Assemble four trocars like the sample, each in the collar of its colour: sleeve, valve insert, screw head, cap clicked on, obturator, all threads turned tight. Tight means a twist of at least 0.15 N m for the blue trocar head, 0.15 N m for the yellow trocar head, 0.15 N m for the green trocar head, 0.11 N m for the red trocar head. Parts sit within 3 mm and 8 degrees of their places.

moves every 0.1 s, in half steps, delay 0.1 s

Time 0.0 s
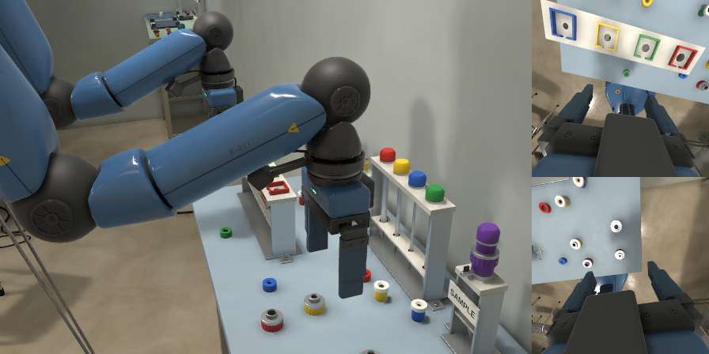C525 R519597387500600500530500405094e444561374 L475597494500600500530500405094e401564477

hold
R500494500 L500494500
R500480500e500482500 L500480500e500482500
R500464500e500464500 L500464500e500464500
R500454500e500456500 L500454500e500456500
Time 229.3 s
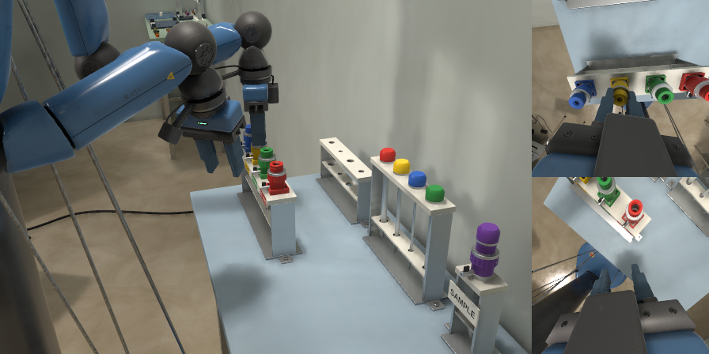C525 R480590453512595528591500459040e412551389 L493600510501600501499501400025e415555511

L500536500
L498532501
L498516501
L498500501
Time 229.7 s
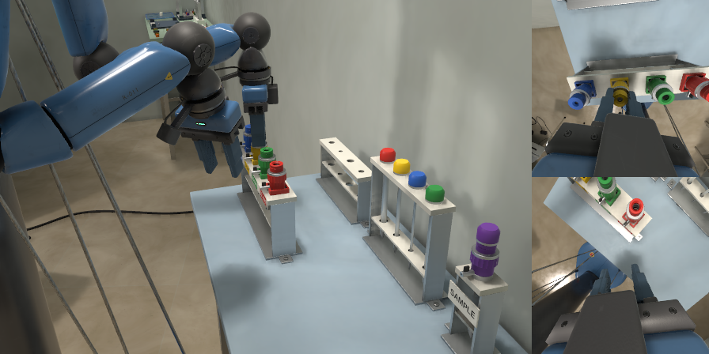C525 R480590453512595528591500459040e412551389 L493600510501600500499500400025e414555511

L500492500
L499486498
L497486499
hold
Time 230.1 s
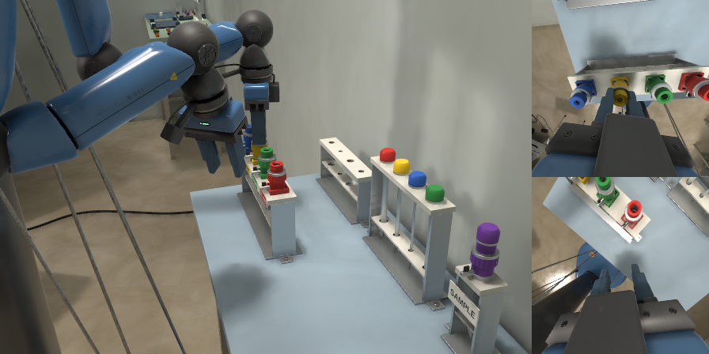C525 R481590453512595528591500459040e412551389 L493599510500600500499500400025e415555511

hold
hold
hold
L500506500
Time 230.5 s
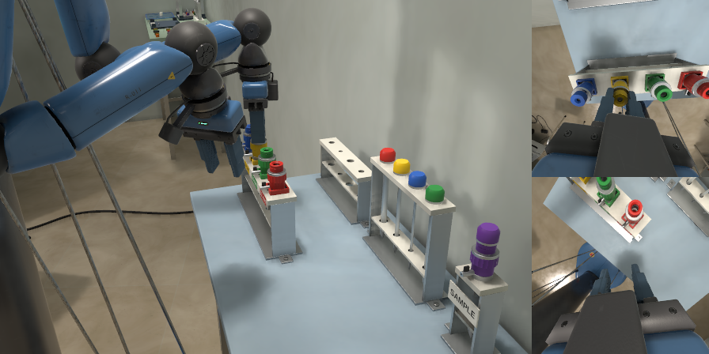C525 R481590453512595528591500459040e412551389 L493598510500600500499500400025e414555511

L500512500500498500515
hold
L499502498500500500500
L500500500
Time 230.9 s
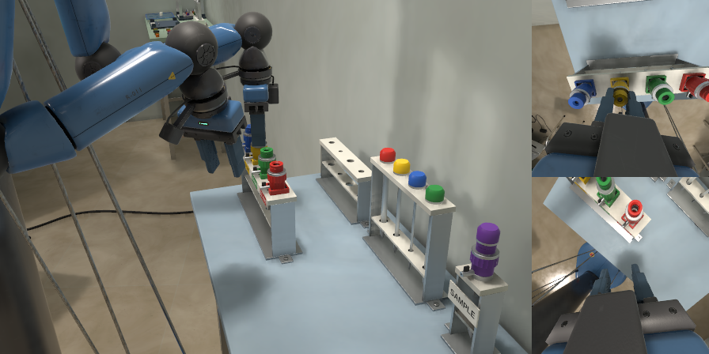C525 R480590453512595528591500459040e412551389 L493600510500600500499500400032e414555511

hold
hold
L500496500
L500482500
L502466496501502497500
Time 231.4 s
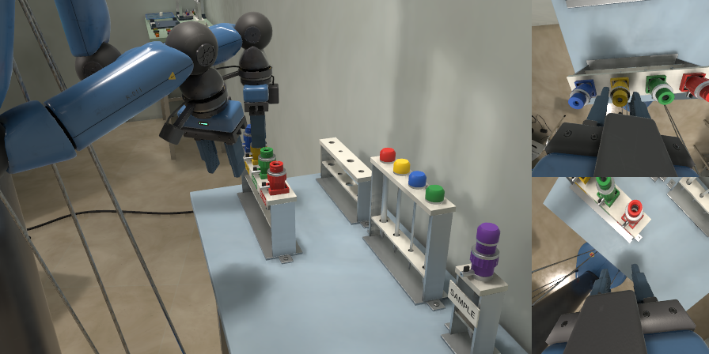C525 R481590453512595528591500459040e412551389 L493599510500600500499500400040e415555511

L512464486501504495500
L526472473500506493500
L545482454499508491500
L559490439497510488500
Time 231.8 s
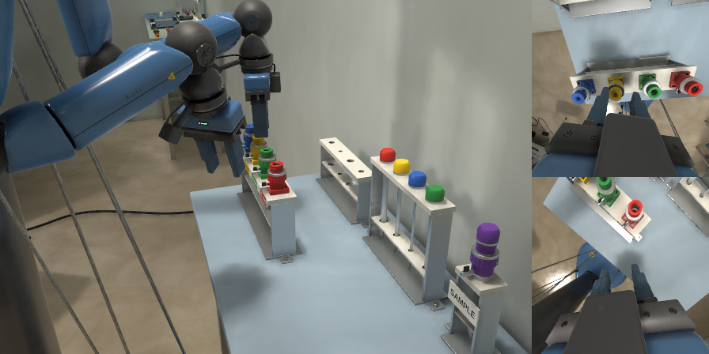C525 R480590453512595528591500459040e412551389 L497593506505600501496501400040e419555510

L570494430498512485500
L572494426498512485500
L573492423498512485500
L573490423498512485500
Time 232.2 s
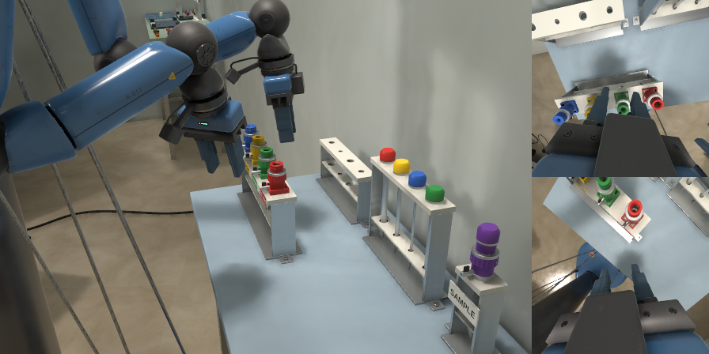C525 R481590453512595528591500459040e412551389 L513591490515599499487501401040e429553506

L573490423496512486500
L572492422495512484500
L572492422495512484500
L573490423495512484500
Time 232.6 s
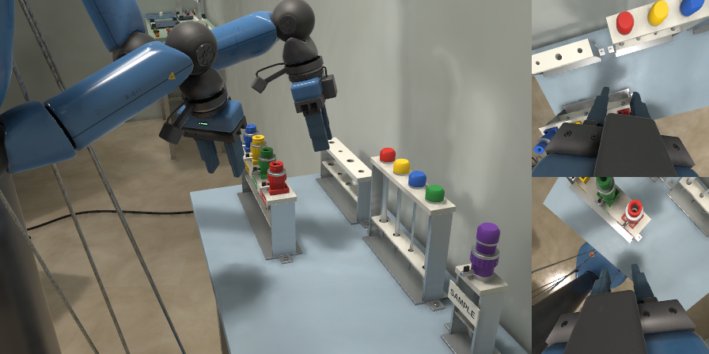C525 R481590453512595528591500459040e412551389 L529589473525597495478501402040e441548499

L573490423495512484500
L573490423495512484500
L573490423495512484500
L573490423493512485500
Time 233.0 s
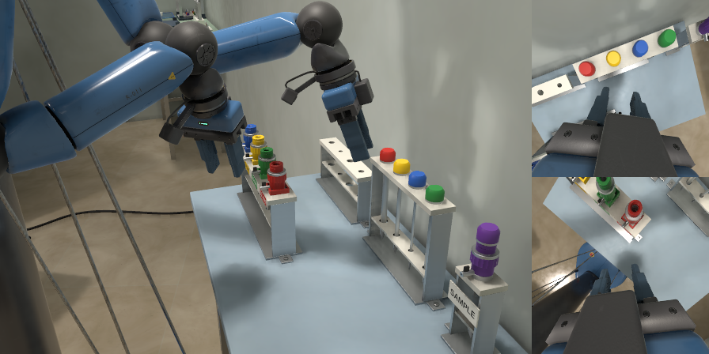C525 R481590453512595528591500459040e412551389 L545587456535593489469501405040e452541492

L573490423493512485500
L570492426493512485500
L560494436495510487500
L546498452497508490500
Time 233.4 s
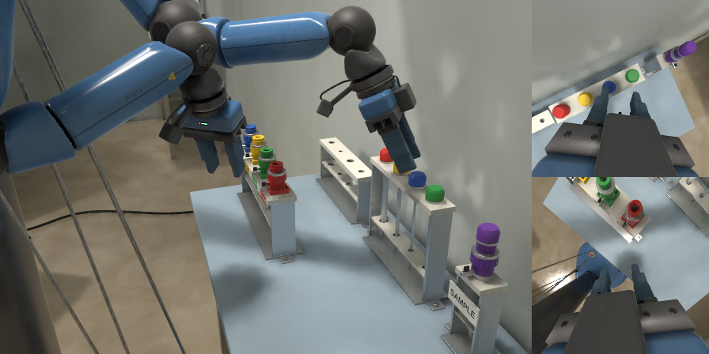C525 R481590453512595528591500459040e412551389 L561586439543588482461500408040e464530483

L529510471496506493500
L515520486496504493500
L505516497
hold
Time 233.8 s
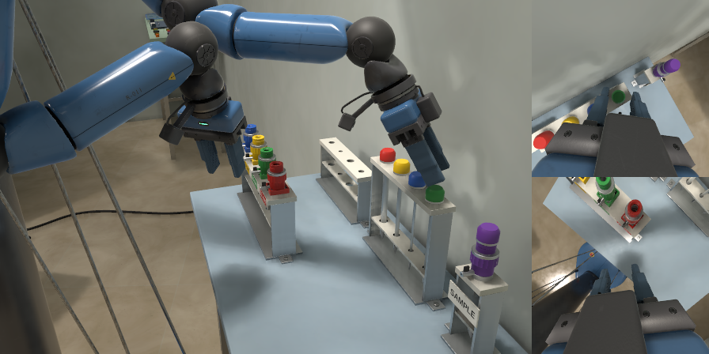C525 R481590453512595528591500459040e412551389 L566588433547585478457500409040e467526481

hold
hold
hold
L498516501500502500500
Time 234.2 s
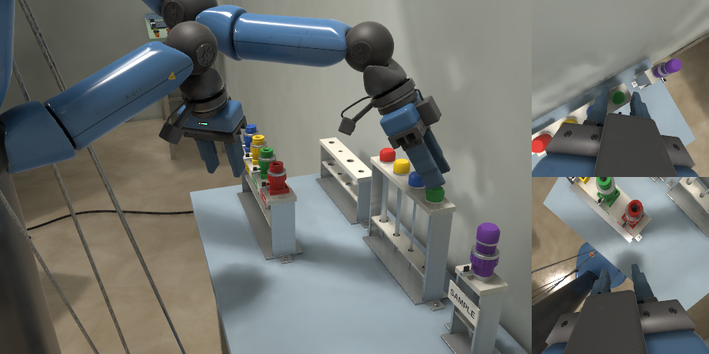C525 R481590453512595528591500459040e412551389 L566589433547585478457500409040e467526481

L499530503
L499532503
L501526502500500500460
L500516500
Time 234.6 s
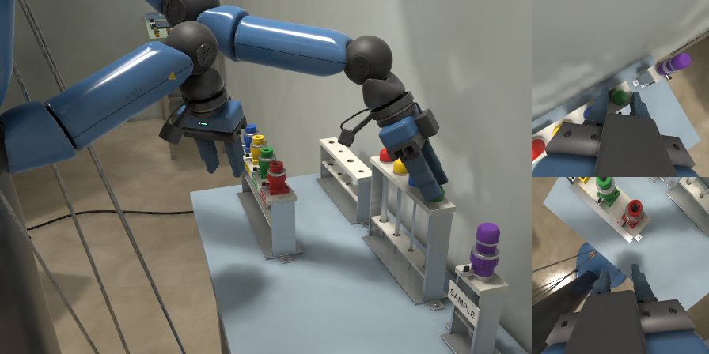C525 R481590453512595528591500459040e412551389 L566595434547585478457500410040e469524481

L500506500
hold
hold
hold
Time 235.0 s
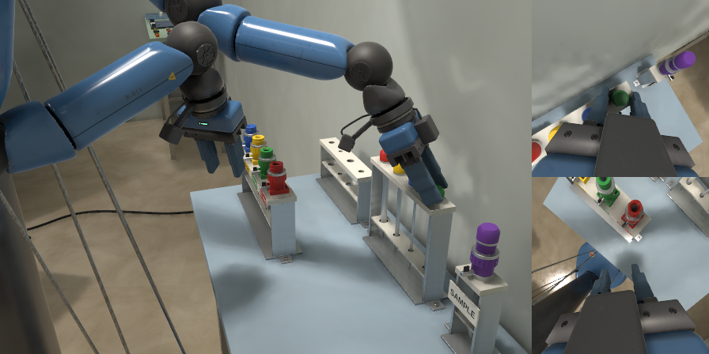C525 R481590453512595528591500459040e412551389 L566596434547585478457500410037e469524480

hold
hold
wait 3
L500480500
L500456500
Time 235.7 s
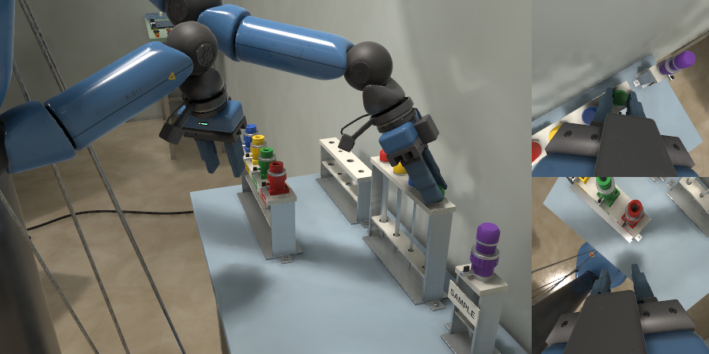C525 R481590453512595528591500459040e412551389 L566596434547585478457500410028e469525481

L500436500
L500424500
L500420500
L500420500
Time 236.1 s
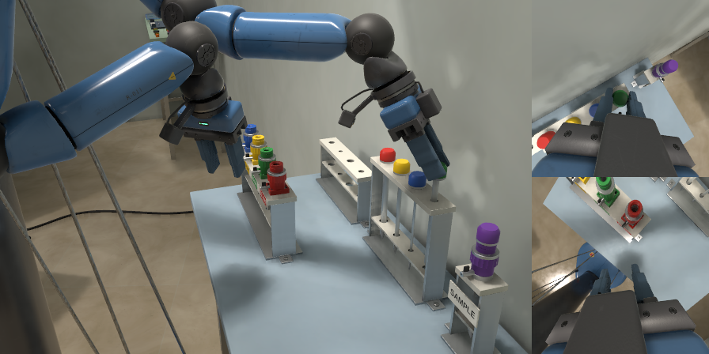C525 R481590453512595528591500459040e412551389 L566581434547585478457500410028e466527482

L500422500
L502422499
L502422499
L499422498
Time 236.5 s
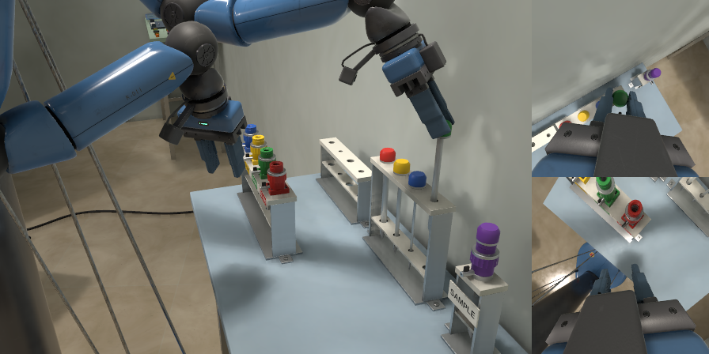C525 R481590453512595528591500459040e412551389 L566564434547585478457500410028e468526481

L497422499
L498426501500498500500
L490444511500496500500
L476466522500496500500
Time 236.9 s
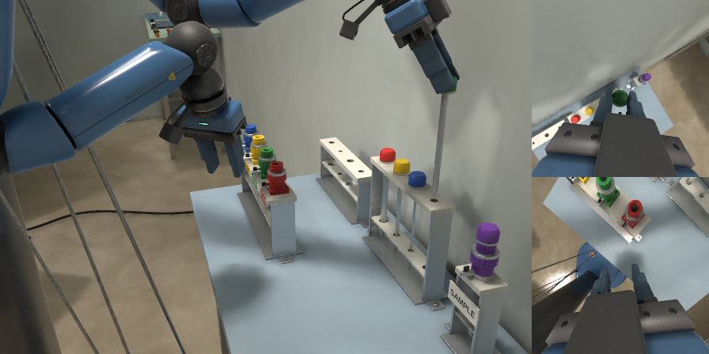C525 R481590453512595528591500459040e412551389 L566548434547585478458500409028e470524480

L455484538500496500500
L439496553500494500500
L427502565500492500500
L420502569500492500500
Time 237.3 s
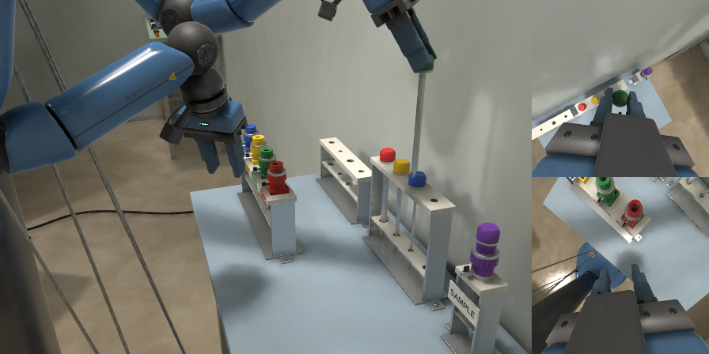C525 R481590453512595528591500459040e412551389 L555545443548585480461500408028e461534486

L417502568500492500500
L418502570501492502500
L418502570501492502500
L420502569500494500500
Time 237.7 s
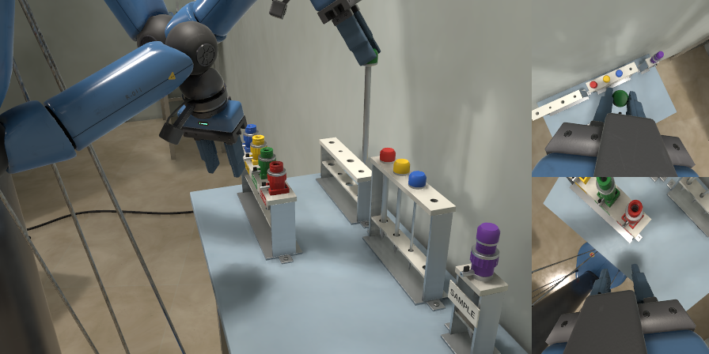C525 R481590453512595528591500459040e412551389 L537545459549585483467500406028e447545494

L418502570500494500500
L418502570501492502500
L418502570501492502500
L420502569500492500500
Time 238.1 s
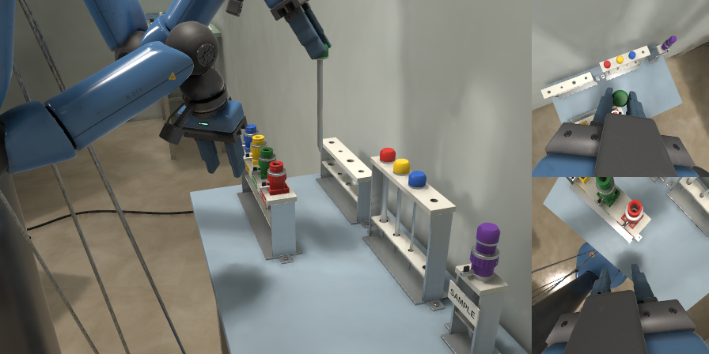C525 R481590453512595528591500459040e412551389 L519545474550585486472500404028e433551502

L423500565498492497500
L429500561499494494500
L443504548500494500500
L458510535501494506500
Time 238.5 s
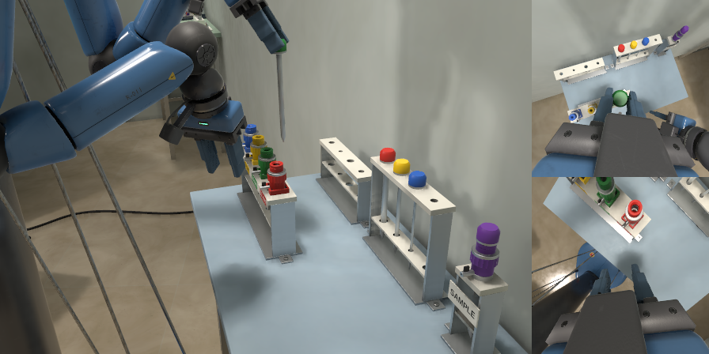C525 R481590453512595528591500459040e412551389 L503545488553584487477500403028e418555508

L478518518
L494522506
L500514500
hold
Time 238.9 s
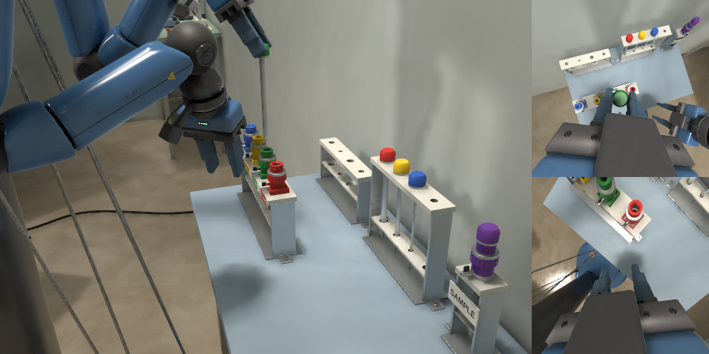C525 R481590453512595528591500459040e412551389 L498549491551585489479500402028e413555509

hold
hold
L500500500
hold
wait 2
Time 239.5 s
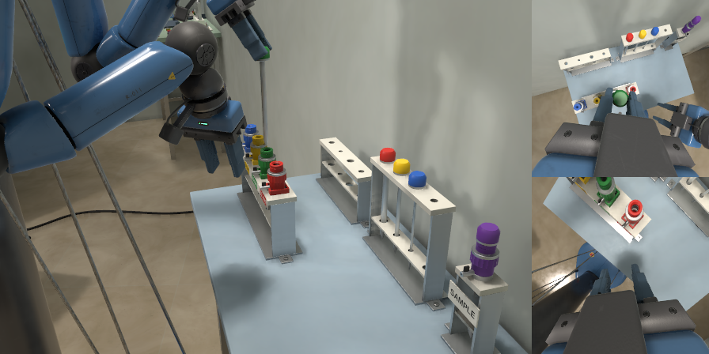C525 R481590453512595528591500459040e412551389 L498549491551585489479500402028e413555509

L501506502501498502500
L501514502
L501516502502498499500
L498514501
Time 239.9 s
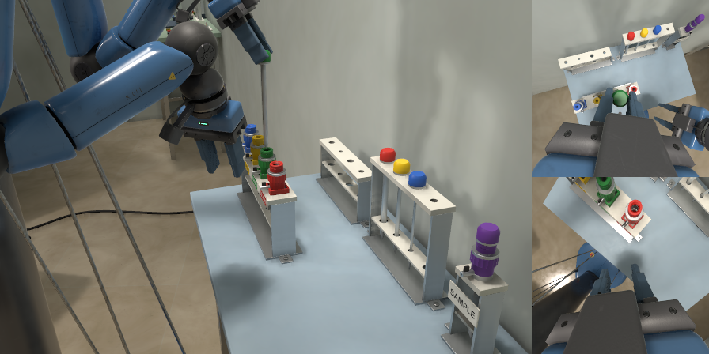C525 R481590453512595528591500459040e412551389 L499552492551585490480500402028e411556510

L498514501
L500514500
L500508500
hold
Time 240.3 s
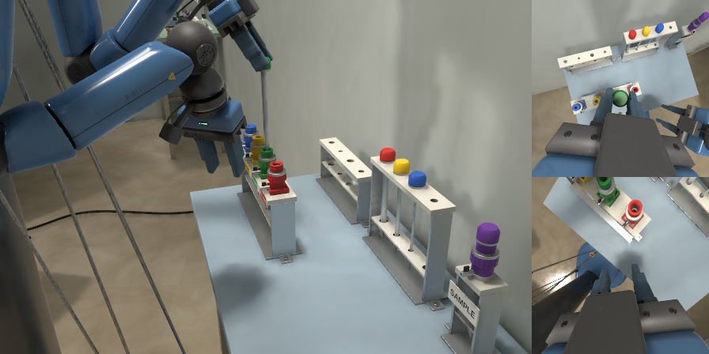C525 R481590453512595528591500459040e412551389 L499555492551585490481501402028e409556510

hold
L500518500
L500542500
L498562501
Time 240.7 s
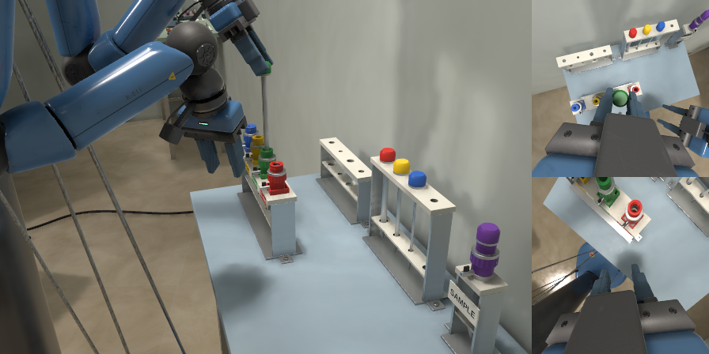C525 R481590453512595528591500459040e412551389 L499559492551585491481501402028e405556511

L497574499
L499580498
L500582500
L500582500
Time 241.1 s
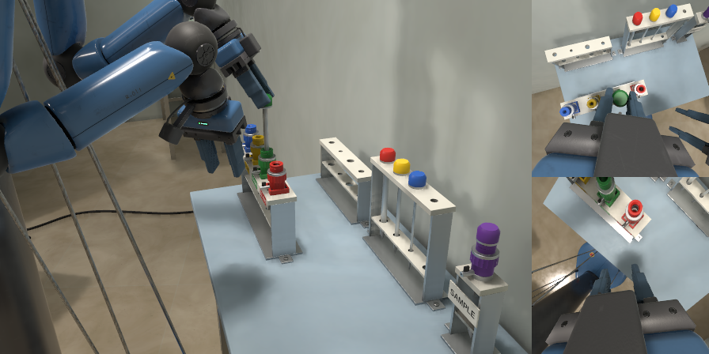C525 R480590453512595528591500459040e412551389 L499577492551585491480501402028e396555513

L498580501
L498566501
L500548500
L500534500
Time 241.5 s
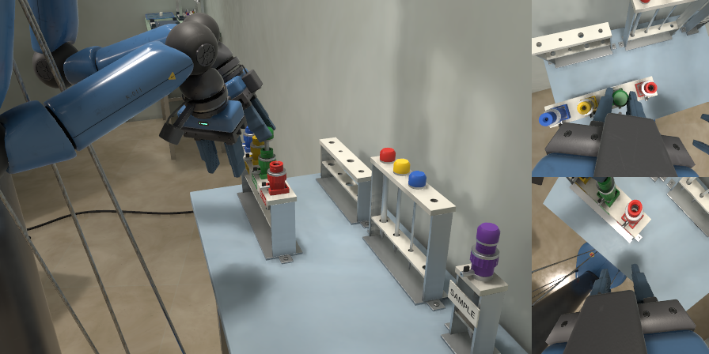C525 R481590453512595528591500459040e412551389 L499592492551585490480501402028e391554514

L497524499
L497512499
hold
L500502500
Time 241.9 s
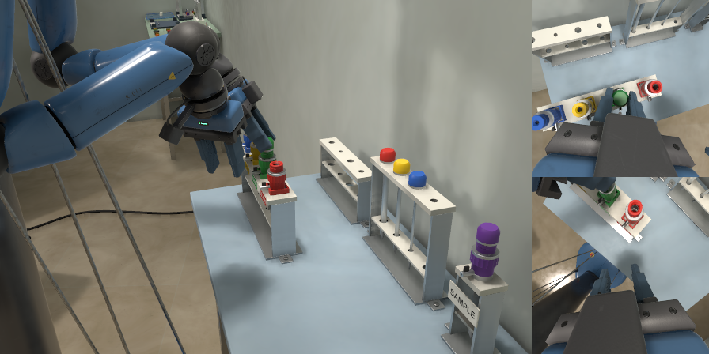C525 R480590453512595528591500459040e412551389 L498595492552585490480501402028e391554514

hold
R503500501500502500500 L500502500499500503513
R520498507502508499500
R543498514503512498500 L500500500
R569498522505520497500 L500482500500500500500
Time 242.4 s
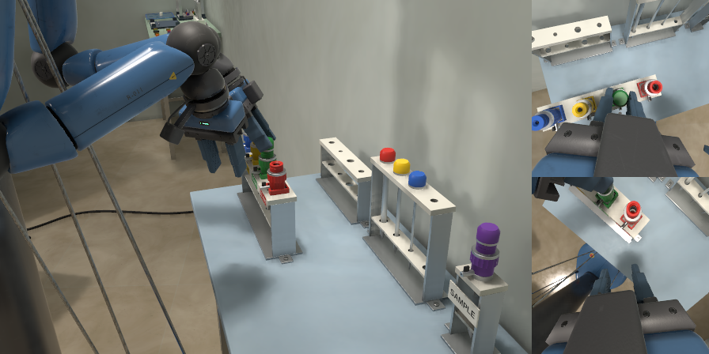C525 R483590454514595528590500456040e414552392 L499595492551585490481501402028e391554514

R588498526507528496500 L500462500
R600496531507530496500 L499456505500498500500
R606496532508532493500 L498462513500496500500
R606496532508532493500 L495476531500494500500
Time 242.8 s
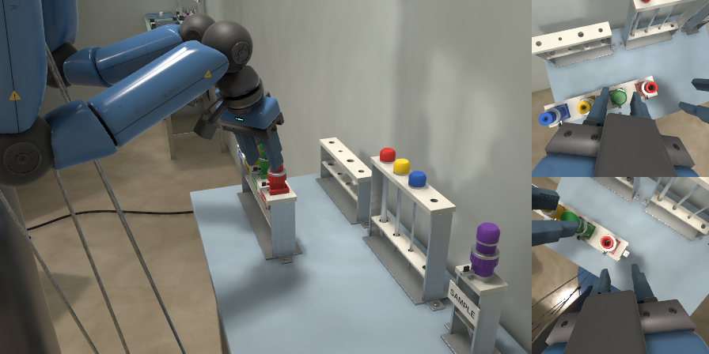C525 R503590460522593529579500438040e428555402 L498587492551585491482501402041e392554514

R605496530508532493500 L490492553500492500500
R606496529507534491500 L485500576500490500500
R605496530507534491500 L482500595500488500500
R605496530505532490500 L481500605500486500500
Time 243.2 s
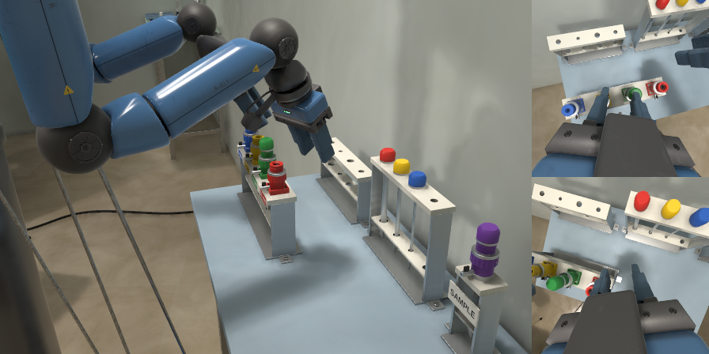C525 R527589467534590527561500421040e443555412 L496585506552585494488500401041e387553510

R604496529505532490500 L481498605500484500500
R595496527504530491500 L481500605501484502500
R582496523503524493500 L480500607501486502500
R559498516503518493500 L480500607500486500500
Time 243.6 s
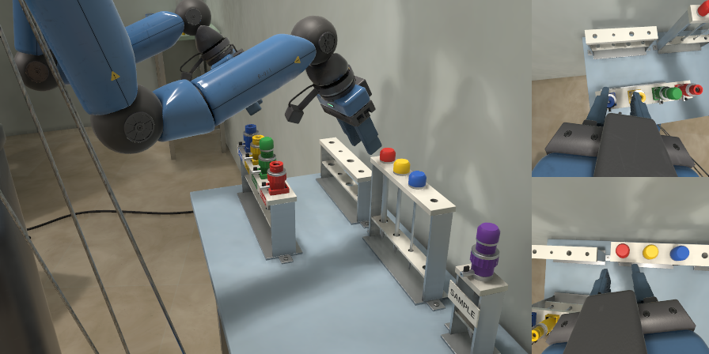C525 R549589473545587520541500409040e457551421 L491585529552586499499500400041e388553503

R537498511501512495500 L480500607500486500500
R515498505501506497500 L479500606502486499500
L481500605502486499500
L482498595501486502500
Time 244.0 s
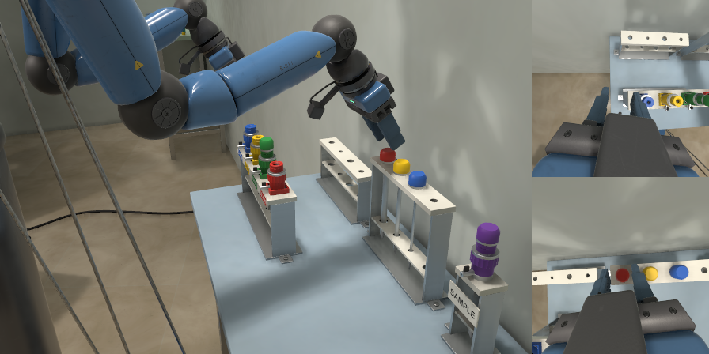C525 R556588475549585518534500406040e460550423 L487585553552585504509499400041e397555502

L485498584501488502500
R500502500 L489500560501492502500
L493500539500494500500
R500500500 L497500518
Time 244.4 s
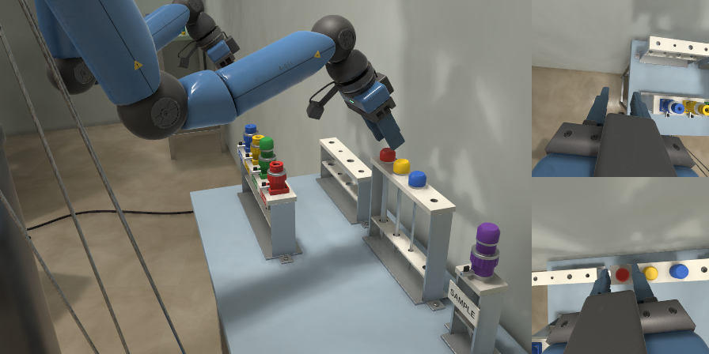C525 R556589475549585518534500406040e460550423 L484585568551586508516499401041e403555506

hold
hold
hold
R499516498
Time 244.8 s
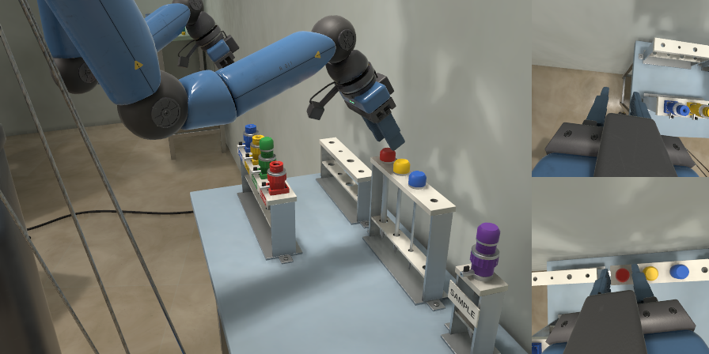C525 R556589475549585518534500406040e460550423 L484585570551585509517499402041e403555506

R499530498
R499532498
R499526498500498500460
R499516498
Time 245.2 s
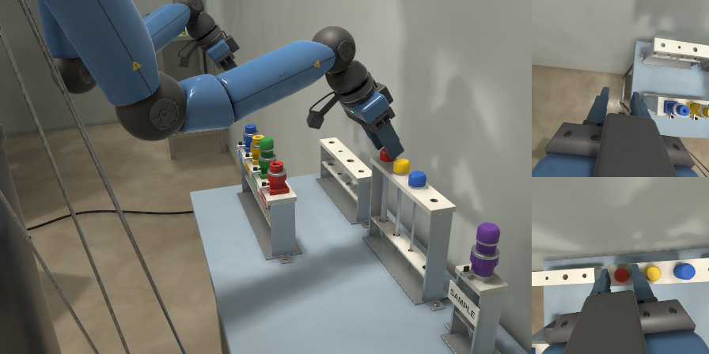C525 R556594475549585518534500406040e459551422 L484585570551585509517499402041e403555506

R499508498
hold
hold
hold
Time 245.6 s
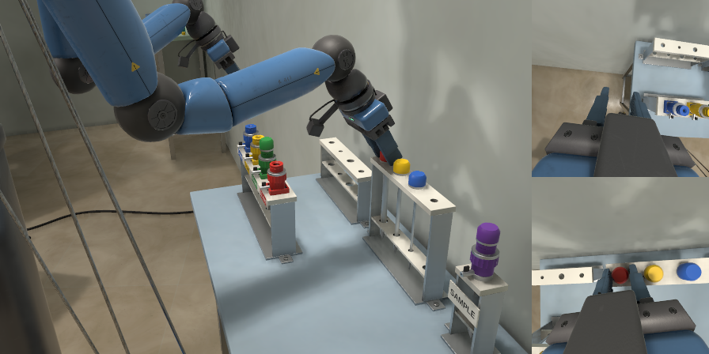C525 R556596475549585518535500406028e459551422 L484585570551585509517499402041e403555506

hold
hold
R500478500
R500456500
R500438500
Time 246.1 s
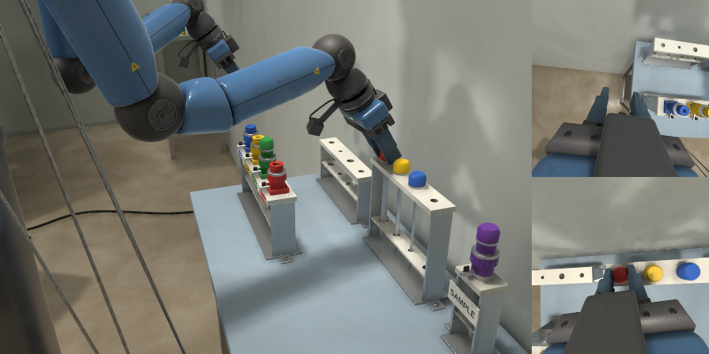C525 R556593475549585518535500406028e460551422 L484585570551585509517499402041e403555506

R500426500
R500422500
R500422500
R500422500
